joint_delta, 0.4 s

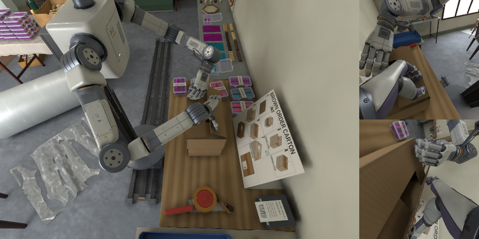R joints 28 52 -36 104 77 -48 -76, 569 -220 1028, 61 1 -79, 0 100 1, 96, tips 13 -37 106, 18 132 106, 4 131 108, -13 131 105, -31 125 83. L joints 54 12 -63 77 95 -81 -28, 438 -69 1028, -50 0 -87, 1 100 0, 20, tips 15 -29 124, 21 -64 126, 4 -64 125, -12 -65 121, -27 -67 109. Torso joints 853. Base. Camera 433 -711 1719, -5 56 -82, 100 3 -5

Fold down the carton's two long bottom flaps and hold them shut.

R573464477434533395526500t503500500i509496503m500500500r500500500l500500499 L503517503561499494555499t500500500i500500500m500500500r499498501l499500500 B500500500
